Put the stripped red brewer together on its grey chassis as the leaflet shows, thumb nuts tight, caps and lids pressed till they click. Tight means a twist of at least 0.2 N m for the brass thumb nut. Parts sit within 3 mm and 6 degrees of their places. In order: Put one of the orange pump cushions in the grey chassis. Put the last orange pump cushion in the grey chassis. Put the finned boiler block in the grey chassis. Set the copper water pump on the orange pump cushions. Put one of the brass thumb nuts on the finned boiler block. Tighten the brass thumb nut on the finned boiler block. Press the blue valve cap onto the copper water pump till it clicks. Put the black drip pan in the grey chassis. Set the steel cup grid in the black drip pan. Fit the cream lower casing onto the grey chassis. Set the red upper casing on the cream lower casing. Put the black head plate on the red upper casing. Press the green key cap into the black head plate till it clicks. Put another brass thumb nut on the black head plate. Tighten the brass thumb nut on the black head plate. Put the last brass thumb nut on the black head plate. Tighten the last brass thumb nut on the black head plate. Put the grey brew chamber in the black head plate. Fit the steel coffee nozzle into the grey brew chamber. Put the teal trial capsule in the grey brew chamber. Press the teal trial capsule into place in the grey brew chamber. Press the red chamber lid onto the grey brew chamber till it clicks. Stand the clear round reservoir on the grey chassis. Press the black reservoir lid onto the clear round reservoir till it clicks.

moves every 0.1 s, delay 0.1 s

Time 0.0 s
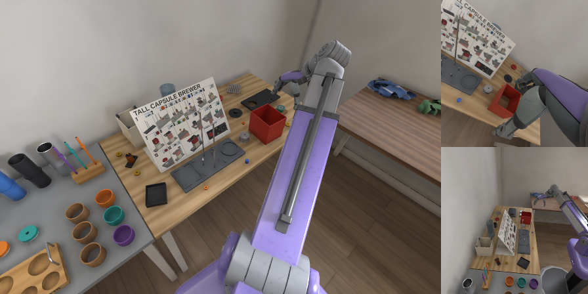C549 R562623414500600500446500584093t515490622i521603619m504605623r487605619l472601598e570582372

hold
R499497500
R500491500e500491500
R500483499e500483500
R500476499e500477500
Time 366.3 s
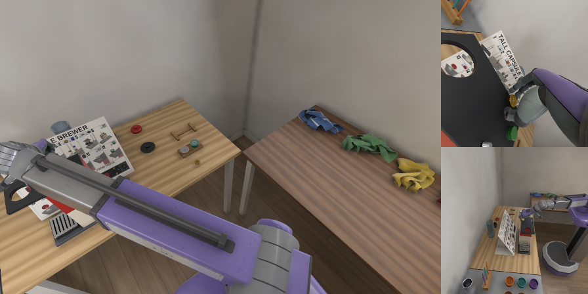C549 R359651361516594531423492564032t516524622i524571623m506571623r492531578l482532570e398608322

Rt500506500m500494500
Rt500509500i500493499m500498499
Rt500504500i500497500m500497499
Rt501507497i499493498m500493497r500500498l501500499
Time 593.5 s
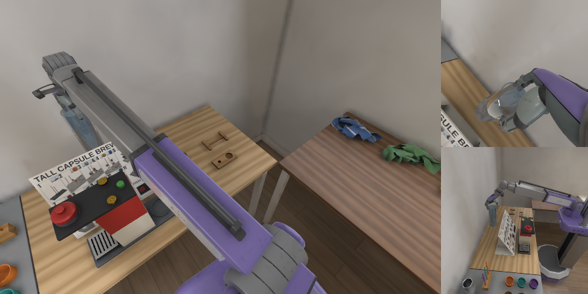C549 R366626404503600497420504560073t516504623i523592622m506591623r492528565l484531557e408578375

R508450489
R507455490
R505461492
R504476495
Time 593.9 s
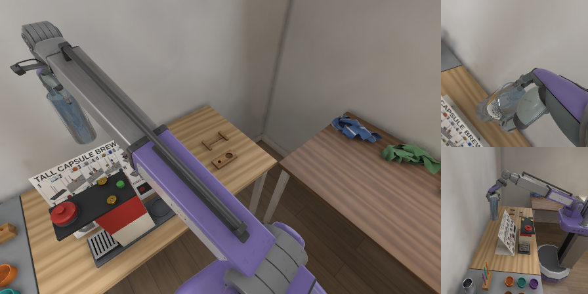C549 R368606399502600496420504559073t516504623i523592622m506591623r492528565l484531557e410562372

hold
hold
hold
hold
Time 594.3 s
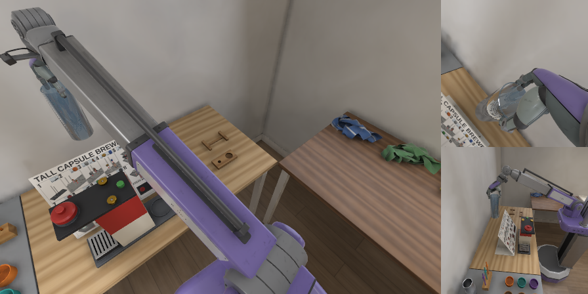C549 R369602399502600496420504559073t516504623i523592622m506591623r492528565l484531557e410560372

hold
R503498500
hold
hold
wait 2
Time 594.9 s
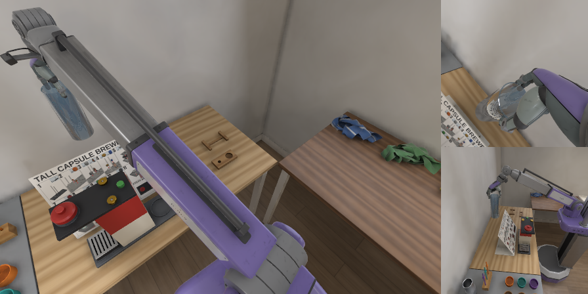C549 R369602399502600496420504559073t516504623i523592622m506591623r492528565l484531557e411561372

B496493500
B489481500
B482468500
B477459500
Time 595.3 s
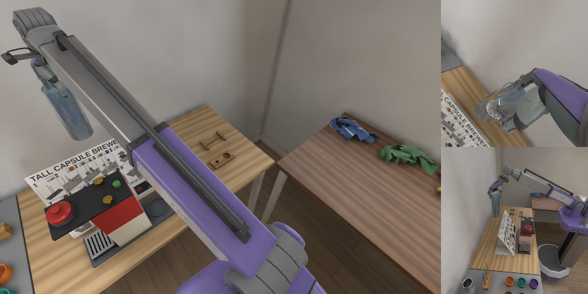C549 R370602399502600496420504559073t516504623i523592622m506591623r492528565l484531557e412560372

B472451500
Ri500486501 B471449500
B472451500
B474455500
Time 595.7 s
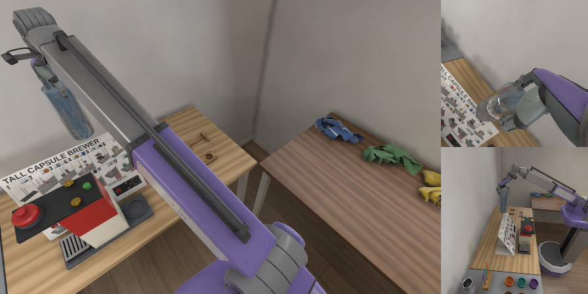C549 R369602399502600496420504559073t516504623i524592622m506591623r492528565l484531557e408560372

B479463500
B486475500
hold
hold
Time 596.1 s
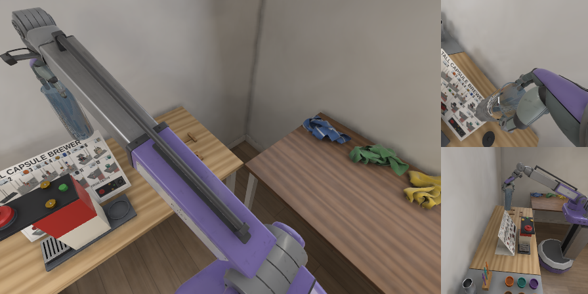C549 R369602399502600496420504559072t516504623i524592622m506591623r492528565l484531557e409561372

hold
hold
hold
hold
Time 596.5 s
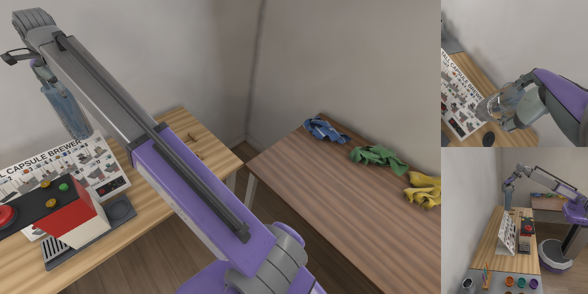C549 R369603399502600496420504559072t516504623i524592622m506591623r492528565l484531557e411561372

hold
R508509488
R515522476499499501500
R520531469499498501500
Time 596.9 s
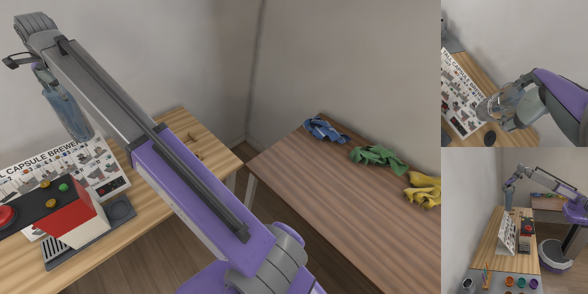C549 R372607394502600495419504559072t516504623i524592622m506591623r492528565l484531557e414565368

R521536467499498501500
R520540467499498501500
R520540469
R519542470499499501500
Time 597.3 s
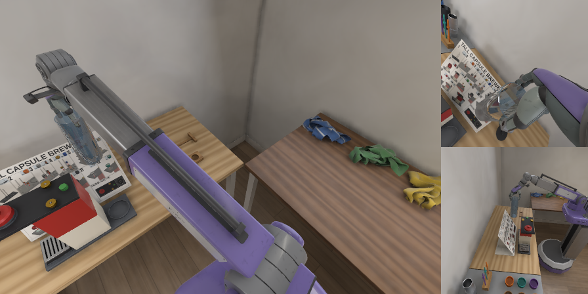C549 R380625380500600495418503557072t516504623i524592622m506591623r492528565l484531557e423581355

R518542471499499501500
R518543471499498501500
R518543471499498501500
R518544471
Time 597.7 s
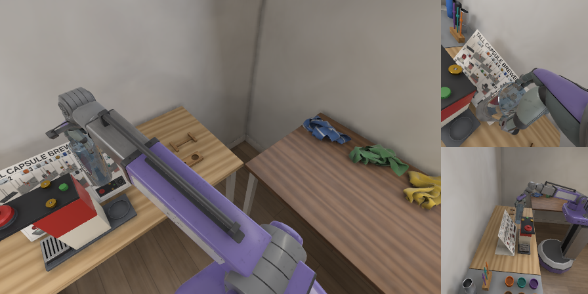C549 R386644368499600494417502555072t516504623i524592622m506591623r492528565l484531557e432598344

R518544471499499501500
R517540474499498501500
R515537477
R511531483499499500500
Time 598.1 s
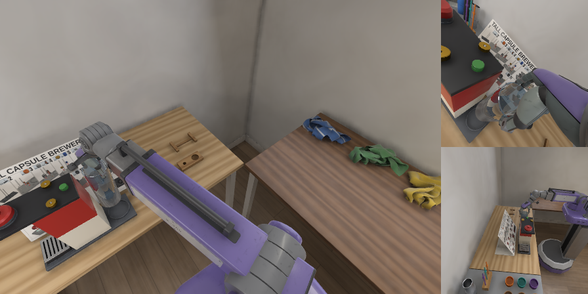C549 R393662356498600493415502553072t516504623i524592622m506591623r492528565l484531557e440614334

R506523490
R503512496
hold
Rt503539492i498487501
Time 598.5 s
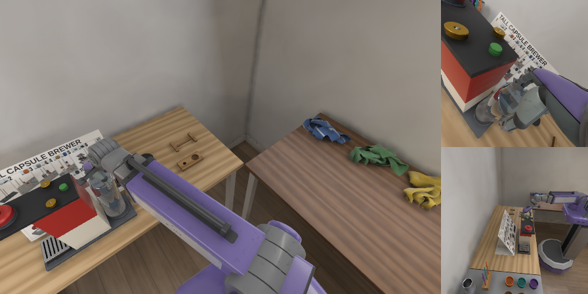C549 R394669354498600492415502553072t516504623i524592622m506591623r492528565l484531557e442619332

hold
R502500501
R502505501500500499500
R502509500500500498500
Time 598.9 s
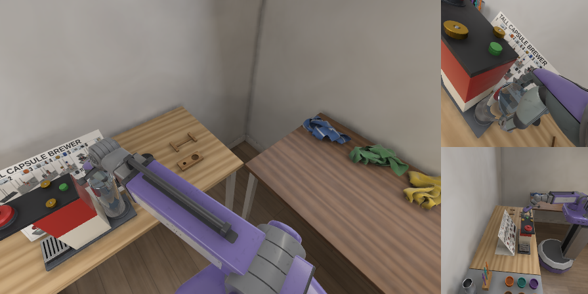C549 R394669354498600492415503553072t517504623i524593622m506591623r492528565l484531557e442619332

R501507500
R501503501
R503500502
R504499502t501538492i499486502
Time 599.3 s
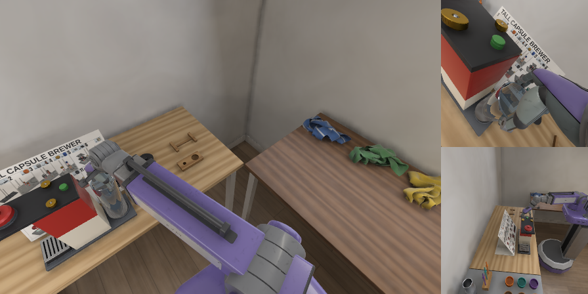C549 R395672354500600492415504553072t517504623i524593622m506591623r492528565l484531557e441622332

R505499503
hold
R501498500501500499500
R498499497502500498500
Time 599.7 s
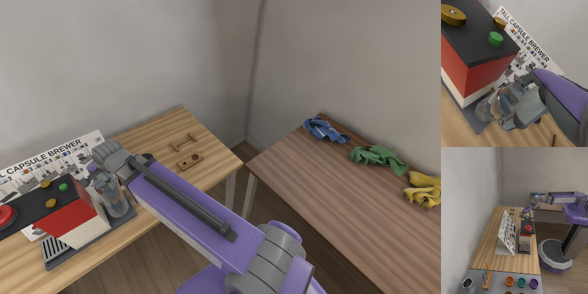C549 R395672355501600493415504553073t517504623i524594622m506591623r492528565l484531557e441622332

R496499496503500497500
R495500495503500496500t500538493
R495500495502500497500
R496501496502500498500
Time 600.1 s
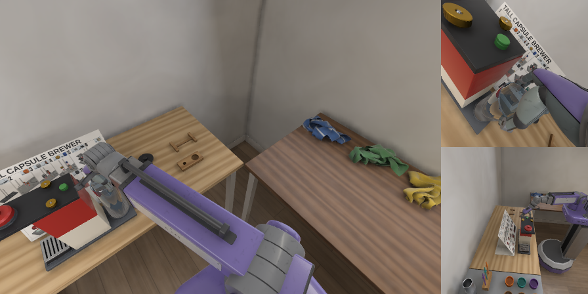C549 R393673353505600496416506553073t516504623i524594622m506591623r492528565l484531557e438622330

R498501497502500498500
R499502498
R500501499500500500500
hold
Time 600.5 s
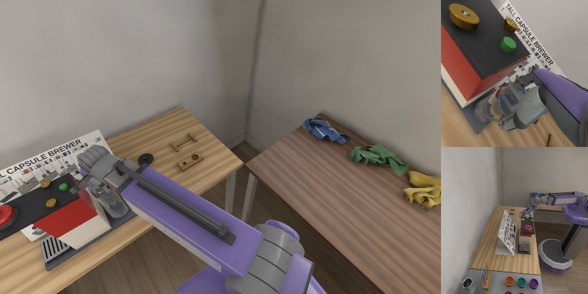C549 R392673352507600498416507553073t516504623i524594622m506591623r492528565l484531557e436622329

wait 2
R501501501t499520498i499492501m500489499r500500499l500500501
Rt501500500i499500500m500499500r500500501l500500501
R501500500t500499500i500501500m500501500r499500500l501500500
R501499500i500501500r500500499l501500500
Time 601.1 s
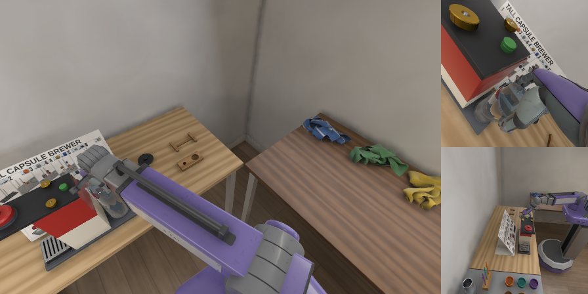C549 R392673352507600498416507553078t516501623i524596621m506592623r492528566l484531557e436622328

R501498500t500501500i500501500m500501500r500500499
R502495501t500501500m500501500
R502487501t500496500i500504499m500505500r500501500l500500501
R502480502t499491499i500508497m500507500r500500503l499500505
R503479510500501500500t499493499i500506498r500500505l500499507
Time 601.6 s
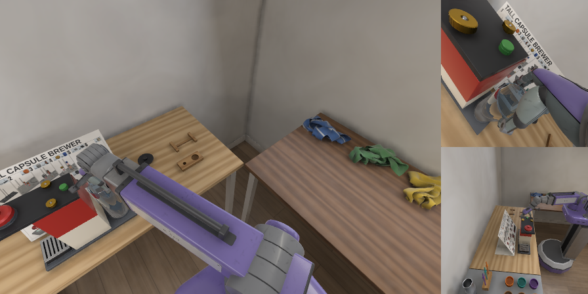C549 R392670352507600498416507553083t516499623i524599621m506596623r492529566l484531557e436618329

R504482518500502501500t499498500i500501500m500502500r499502508l499501509
R504490515l500501505
Ri500497501r500502505l500501503
R501499500r500501503l500501502
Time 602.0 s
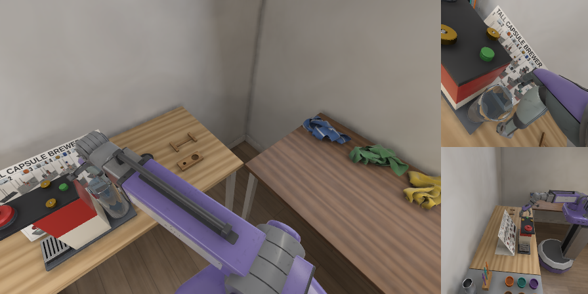C549 R393664357506600497417506555091t515494622i524602620m506600623r491530575l482531565e436614333

Ri500498501l500501505
R501499503i500499500m500498500
R504499518500502500500t500504500i500497501m500495500
R507502534500504501500t500507500i500494502m500492500
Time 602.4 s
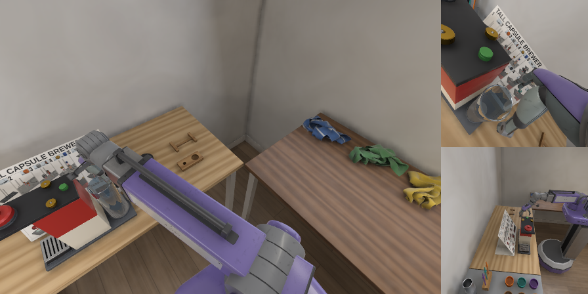C549 R393664359506600498417506555089t515495622i524599620m506598623r491531578l482532569e436614335

R509512543501505502500t500510500i500491502m500490500
R509523546501505501500t500511500i500490502m500489500
R509530545501505501500t500510500i500489501m500489500
R509533544501505502500t500508499i500489500m500490500
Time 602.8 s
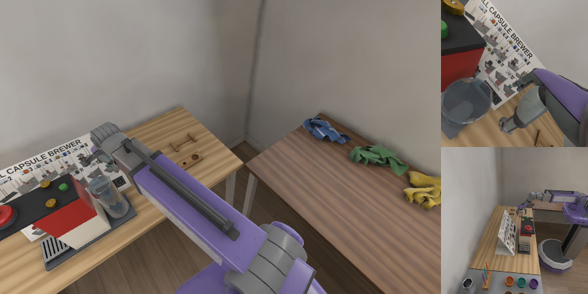C549 R396671377505600497421505561065t515507622i524589623m506586623r491531578l482532570e438622350

R509534542501505502500t499506500i500490500m500495500
R509535542501505501500t499506500i500497500m500496500
R509536543501505501500m500499500
R509536543502505501500t501507499i499493500m500493499r500500498l500500499
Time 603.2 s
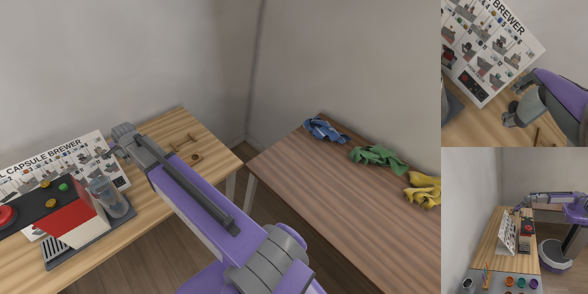C549 R399686395502600497425503566048t515515622i524579623m506578623r491531578l482532570e439635365

R508534542502505501500t500497500i500499500m500499500r500500499l500501501
R508534541501505501500t500499500i500499500m500501500
R508534540501505501500t500499500i500502500
R507531535502504501500t500502500l500500501
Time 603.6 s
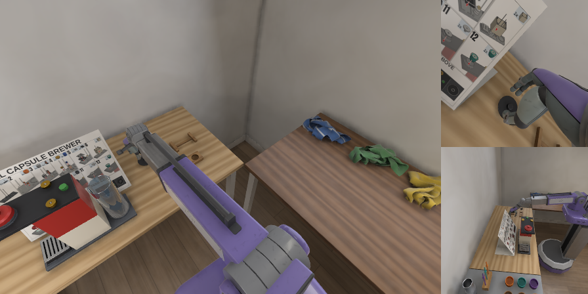C549 R402701413501600498430502571045t515516622i523576623m506576623r491532578l482532570e440648379

R505527524502503501500
R503522511
R502512503
hold
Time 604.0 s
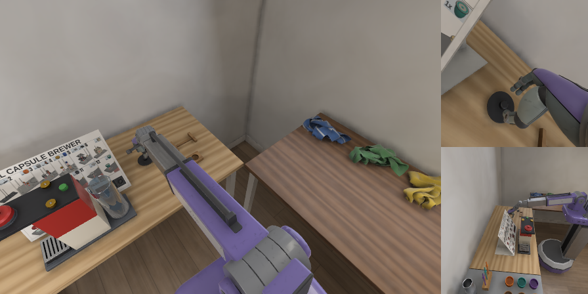C549 R404712422500600500433500574044t515518622i523577623m506577623r491532578l482532570e441657385

R501499500
hold
hold
hold
R501507499t500503500i500495500m500497500
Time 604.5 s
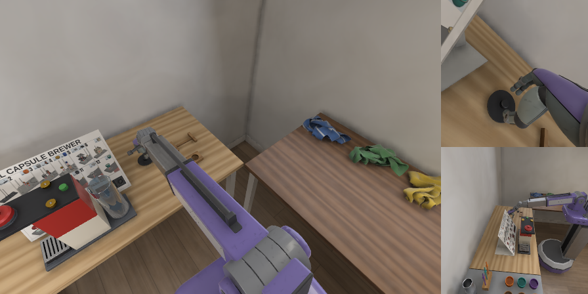C549 R404713422500600500433500574044t515518622i523577623m506577623r491532578l482532570e441657385

R501516499t500507500i500492500m500493500
R501517499t500510500i500489500m500490500
R501513500t500511500i500489499m500489500
R501507500500501500500t500511500m500489500
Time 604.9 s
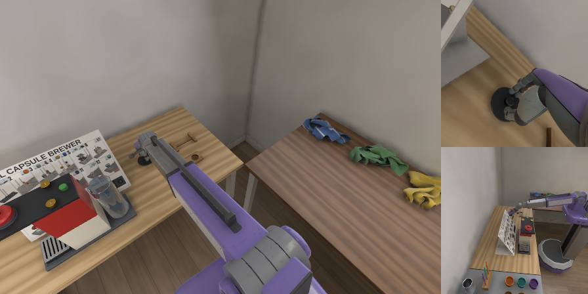C549 R404719422500600500433500574023t515528622i523565623m506567623r491532578l482532570e440662385

R501504500t500510500i500494499m500495500
R501502499t500499500i500502501m500495500
Rt501510496i499497500m500495498r500499498l500500499
Rt503522490i498490497m500489495r500499496l501499497
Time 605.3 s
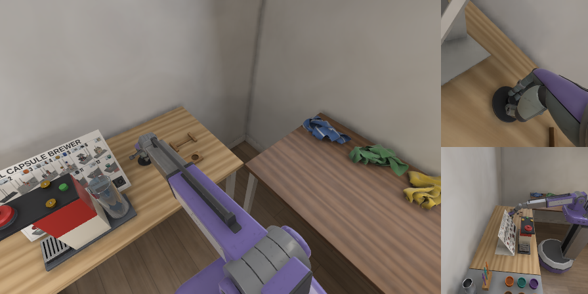C549 R404721422500600500433500574016t515531622i523563623m506562623r491531578l482532570e440663385

Rt504531485i498485495m499485492l502499496
Rt504529486r500499496l502500496
Rt503529486i498485496m499484493r500499496l502500496
Rr500499496l501499496
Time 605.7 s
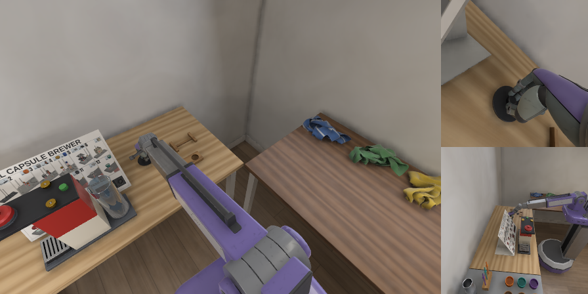C549 R404721422500600500433500574013t516533621i523561622m505561622r491530574l483531565e440664385

Rr500499496l501499496
Rr500499496l500499496
Rr500499496
R501498500r500499496l500500498
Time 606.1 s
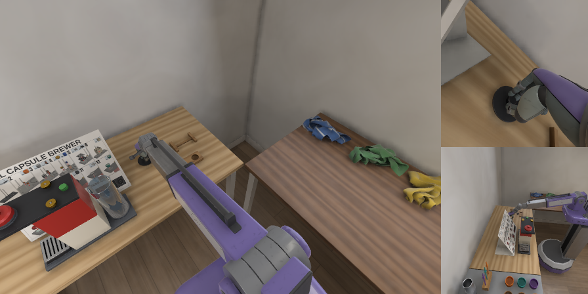C549 R404721422500600500433500574013t515533622i523561623m506561623r492529570l484530560e440664385

R501489498r500500496l500501498
R501478495500499500500
R499468487500497500500t503530485r500500496
R497463478500495500500
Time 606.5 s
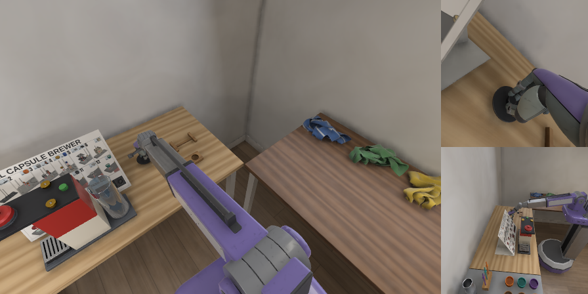C549 R404715420500600500432500574013t515533622i523561622m506561623r492529566l483531557e440660384

R496461471500495500500
R496459468500494500500
R496458468499494501500
R495458468499494501500
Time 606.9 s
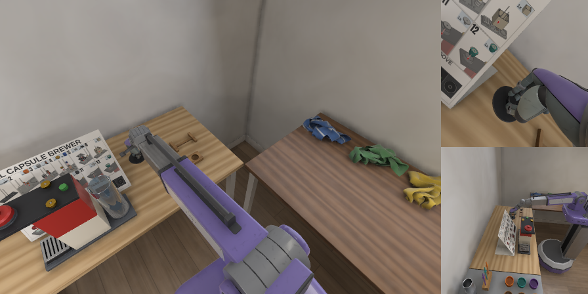C549 R401696407500600500426500567013t515533622i523561623m506561623r492528565l483531556e441642372

R496458468500494500500
R496458468500494500500
R496459468499494500500
R496459468499494500500
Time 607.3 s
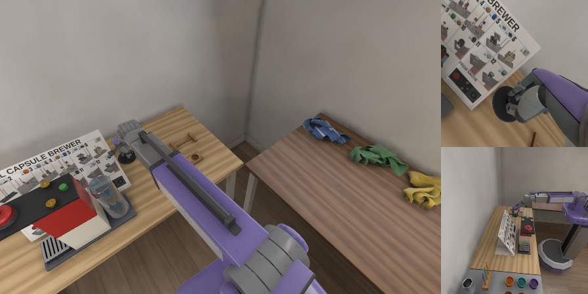C549 R399679393500600500421500561013t515533622i523561623m506561623r492528565l483531556e441628361

R495459468499494500500
R495459467499494500500
R494463463500493500500
R494468459500492501500
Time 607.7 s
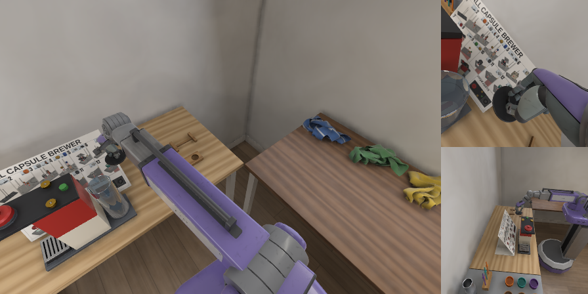C549 R397662379500600500415500553013t515533622i523561623m506561623r492528565l483531556e441614350

R493477455499492501500
R494487453499491500500
R494497455499491500500
R495505460499493500500
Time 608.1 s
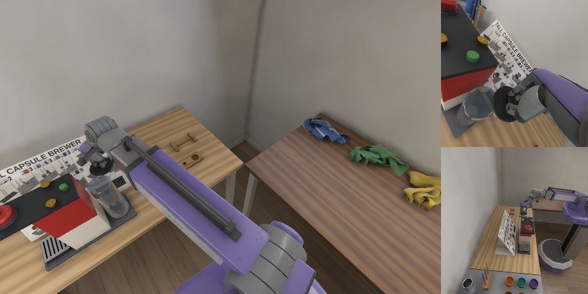C549 R393656359500600500409500542013t515533622i523561623m506561623r492528565l483531556e441609336

R496512474499495500500
R499516488t503529486m499483492
R500511496
R501503499
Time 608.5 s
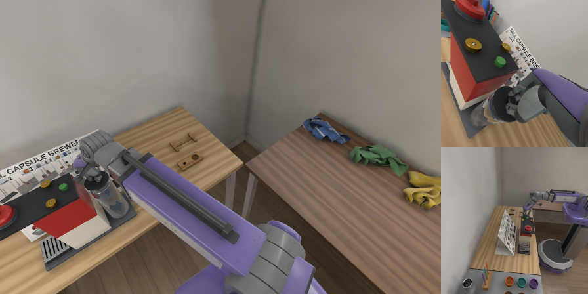C549 R392662352500600500408500538012t515533622i523561622m504560623r492528565l483531556e440614331

hold
hold
R501502500
R501505499501500501500
R501505499
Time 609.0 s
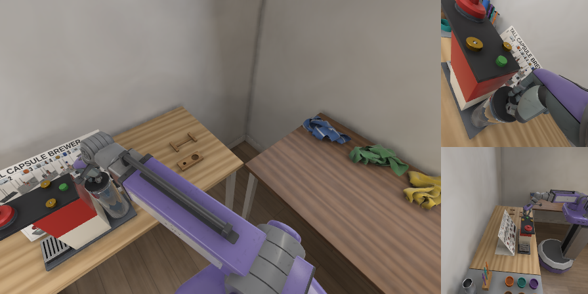C549 R392663352500600499408500538012t515533622i523561622m504560623r492528565l483531556e440615331

R501503500
R501502501
R502502500
R502503500
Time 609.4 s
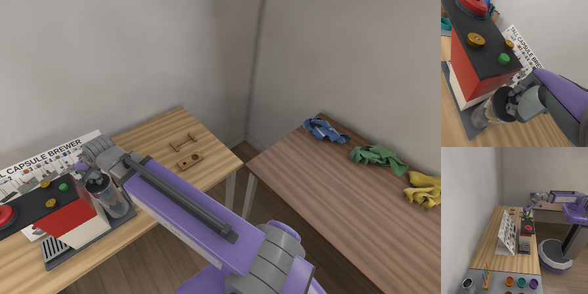C549 R392664352499600500408499538012t515533622i523561622m504560623r492528565l483531556e440616331

R501503500
hold
Rt502529486
hold
hold
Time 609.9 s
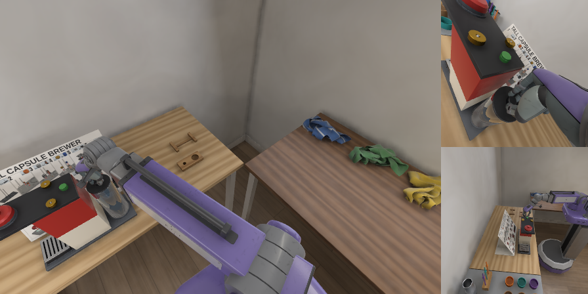C549 R392666352499600500408499538012t515533622i523560622m504560623r492528565l483531556e440617330

R502502500
R501505500
R501507500
R501508501
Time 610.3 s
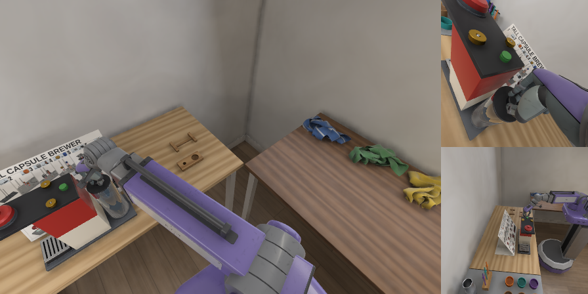C549 R392666352499600500408499538012t515533622i523560622m504560622r492528565l483531556e440618331

R501508501
Rt504529486m502486493
R501504501
R501501500
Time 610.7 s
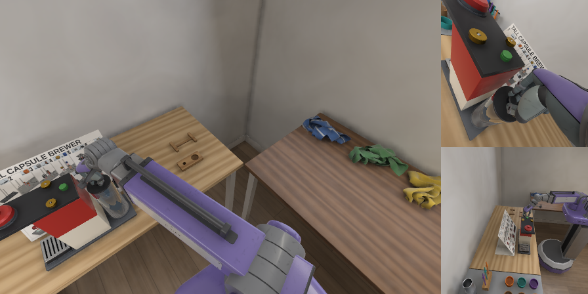C549 R391666352499600501408499538012t515533621i523560622m504560622r492528565l483531556e440618331

R500499500
R501497500
R501497500
R501496500
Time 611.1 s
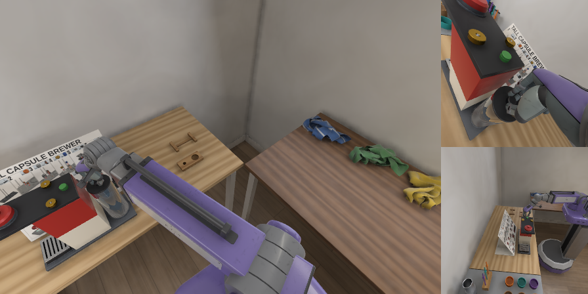C549 R392666352499600500408499538013t516533622i524560622m506561623r492528565l483531556e441617330

hold
hold
hold
R502500500t502516494i499493498m499492496r500500499
R502501500t501500500i500501500m500499500r500500499
